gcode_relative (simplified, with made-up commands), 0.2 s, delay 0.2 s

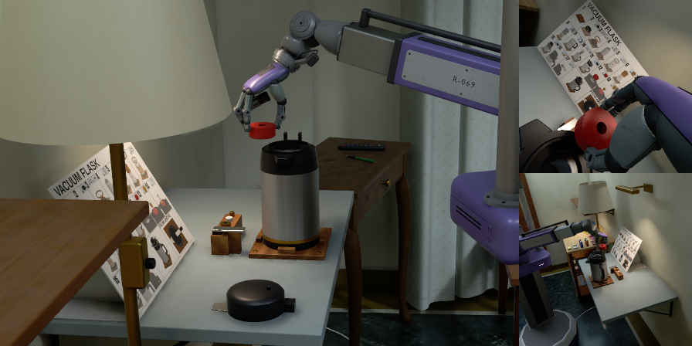R 431 525 294, 1 2 -100, -6 100 2, 53, tips 15 13 122, 23 81 123, 6 80 123, -8 29 64, -17 31 57. Base. Camera -1286 804 694, 95 -15 -28, -17 -99 -4

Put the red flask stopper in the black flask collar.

G91 G1 X0.0 Y-10.5 Z-14.6 A-0.1 B-0.1 C2.5 S38.1
